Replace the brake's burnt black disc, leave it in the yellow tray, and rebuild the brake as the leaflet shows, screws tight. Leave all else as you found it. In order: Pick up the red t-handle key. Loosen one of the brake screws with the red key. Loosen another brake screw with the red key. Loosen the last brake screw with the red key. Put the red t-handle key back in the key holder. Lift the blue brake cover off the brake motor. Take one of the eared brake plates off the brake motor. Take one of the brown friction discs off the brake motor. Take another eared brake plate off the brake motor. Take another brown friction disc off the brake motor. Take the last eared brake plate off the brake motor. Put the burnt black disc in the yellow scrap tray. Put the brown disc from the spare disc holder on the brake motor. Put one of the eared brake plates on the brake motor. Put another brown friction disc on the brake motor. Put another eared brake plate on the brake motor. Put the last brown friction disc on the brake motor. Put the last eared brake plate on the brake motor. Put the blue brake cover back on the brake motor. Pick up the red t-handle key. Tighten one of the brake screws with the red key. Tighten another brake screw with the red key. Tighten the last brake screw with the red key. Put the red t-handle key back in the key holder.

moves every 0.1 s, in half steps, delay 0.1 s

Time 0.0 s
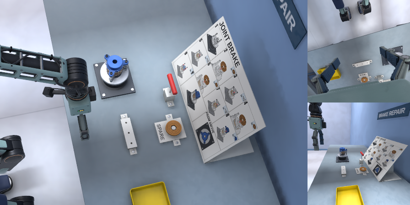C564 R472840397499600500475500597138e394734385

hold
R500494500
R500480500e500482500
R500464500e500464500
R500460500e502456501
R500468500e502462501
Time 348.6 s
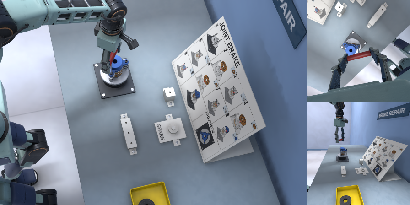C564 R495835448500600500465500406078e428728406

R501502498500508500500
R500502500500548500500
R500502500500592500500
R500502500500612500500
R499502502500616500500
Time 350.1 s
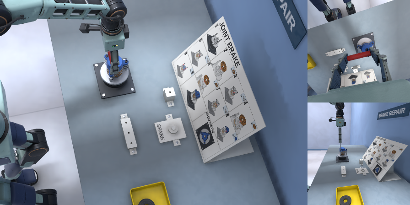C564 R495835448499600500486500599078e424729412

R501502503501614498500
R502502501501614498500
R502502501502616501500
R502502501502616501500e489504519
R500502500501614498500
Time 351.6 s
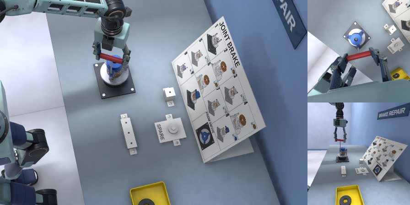C564 R495835448500600500595500470078e420730421

hold
R501502498500538500500
R501502498500566500500
R501502498501550498500
R500502500501520498500
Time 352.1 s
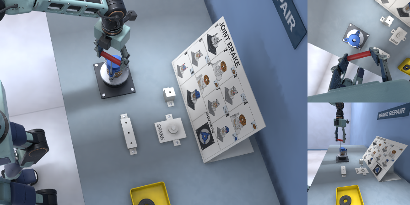C564 R495835448499600500584500445078e419731422

hold
hold
R499502497500524500500
R499502497500542500500
R499502497500532500500
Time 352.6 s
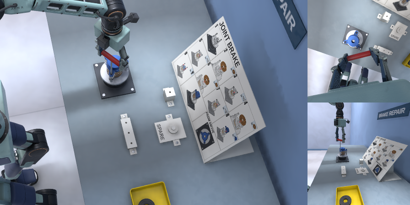C564 R495835448500600500573500432078e418731423

R498502499500514500500
hold
hold
R499502497500522500500
R499502497500536500500
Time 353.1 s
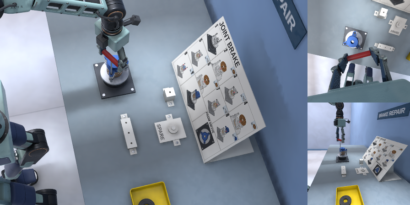C564 R495835448500600500569500428078e418731423

R498502499500528500500
hold
R500502500500508500500
hold
R500502500500502500500
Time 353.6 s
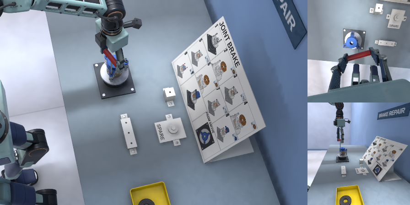C564 R495835448500600500558500419078e418731424

R500502500498488499500
R500500500498474499500
R500490500500478500500
R503478499500486500500
R511460498500466500500
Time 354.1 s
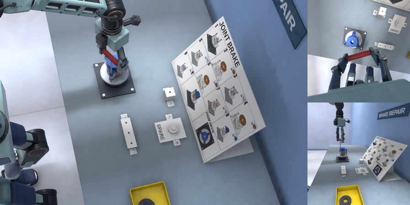C564 R495833448500600500569500428078e418730422

R524452498500438500500
R551464493500420500500
R578484490498408499500
R591508490498398499500
R594524487498390499500
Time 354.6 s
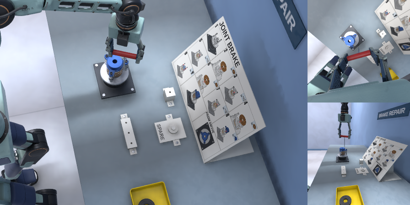C564 R511826446500600500600500497078e429734423

R592534486500384500500
R589538489501384498500e578544502
R584542490501386498500e573548498
R582546489501388498500
R582552489501394498500
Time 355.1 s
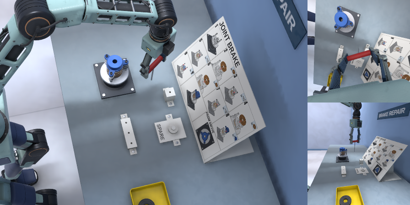C564 R532835443499600499558501581078e448745423

R577554491501400498500
R560548494501412498500
R537540496501426498500
R518528498501456496500
R506518502501486498500
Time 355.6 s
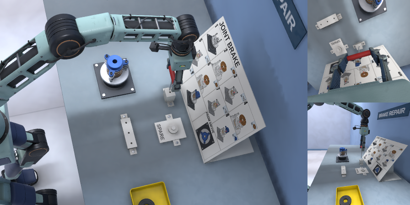C564 R548849441500600500479500598078e466760419

hold
hold
hold
R498506499
R498512499
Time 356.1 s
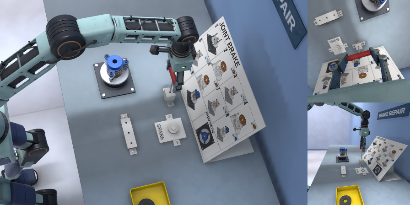C564 R548850441500600500479500598078e466760419

R500516500
R500514500
R500508500
R500502500
hold
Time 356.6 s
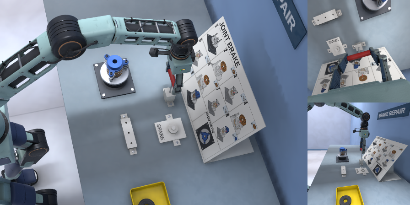C564 R548853441500600500479500598078e466761419

hold
R500516500
R500534500
R500538500
R500530500
R500520500
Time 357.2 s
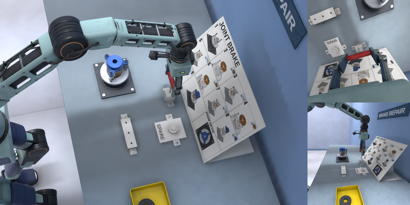C564 R548858441500600500479500598078e467763420

R500514500
hold
R500502500
hold
hold
R500500500500500500540
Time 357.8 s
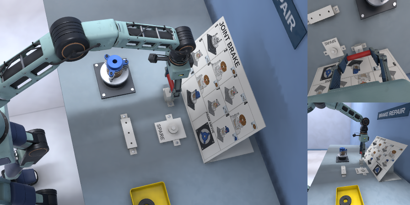C564 R548862441500600500479500598078e468764420

R500500500500500500540
R500498500500500500540
hold
R500500500
hold
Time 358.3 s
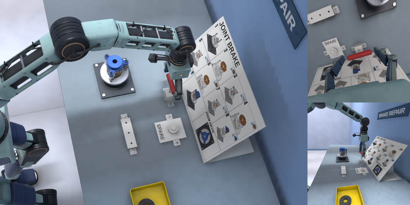C564 R548862441500600500479500598120e468764420

R500498500
R500486500
R500470500
R500454500
R500446500
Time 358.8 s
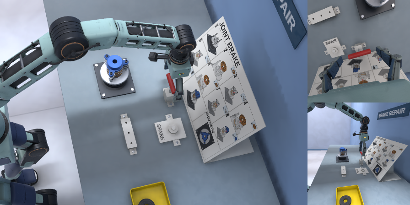C564 R548857441500600500479500598120e467762419

R498438499
R500434500
R500432500
R500438500
R500462500
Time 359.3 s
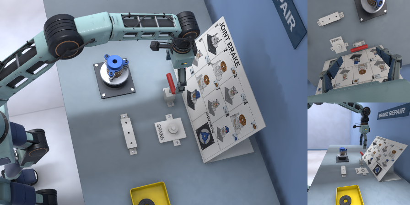C564 R548840441500600500479500598120e464757418

hold
hold
hold
hold
hold
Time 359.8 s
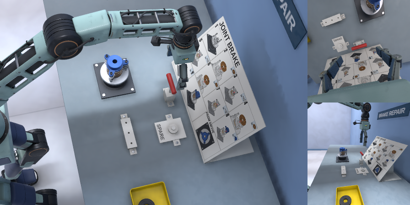C564 R548837441500600500479500598120e464758418

R500500500
hold
hold
hold
hold
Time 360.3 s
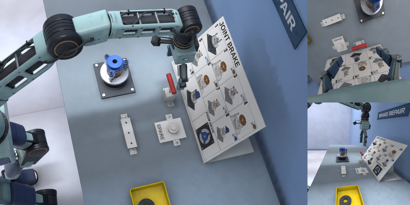C564 R548837441500600500479500598120e464758418

done
